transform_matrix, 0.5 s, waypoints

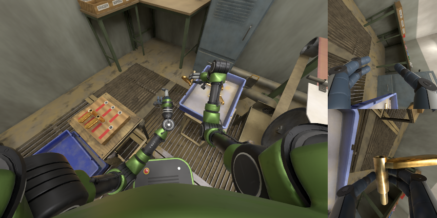R 680 -249 724, 51 59 -62, 2 71 70, 21, tips 0 -20 146, 12 18 145, -12 18 146. L 588 -24 698, 94 21 -27, 33 -35 87, 51, tips 0 34 145, 12 -33 146, -12 -33 146. Base. Head -4 58. Camera 102 -6 1283, 53 -4 -85, -7 -100 0
right matrix: -0.858 0.021 0.513 0.680 0.372 0.714 0.593 -0.249 -0.354 0.700 -0.620 0.724; gripper: 0.021; thumb: 0.000 -0.020 0.146; index: 0.012 0.018 0.145; middle: -0.012 0.018 0.146
left matrix: -0.089 0.334 0.938 0.588 0.911 -0.354 0.212 -0.024 0.403 0.874 -0.273 0.698; gripper: 0.051; thumb: 0.000 0.034 0.145; index: 0.012 -0.033 0.146; middle: -0.012 -0.033 0.146
base: 0.000 0.000 0.000
head: -0.070 1.012

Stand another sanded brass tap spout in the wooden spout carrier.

right matrix: -0.973 -0.133 0.190 0.732 0.023 0.759 0.650 -0.116 -0.231 0.637 -0.736 0.716; gripper: 0.006; thumb: 0.000 -0.002 0.138; index: 0.012 0.005 0.140; middle: -0.012 0.005 0.141
left matrix: -0.199 0.251 0.947 0.610 0.828 -0.474 0.300 -0.006 0.525 0.844 -0.114 0.705; thumb: 0.000 0.035 0.145; index: 0.012 -0.034 0.146
head: -0.071 1.012
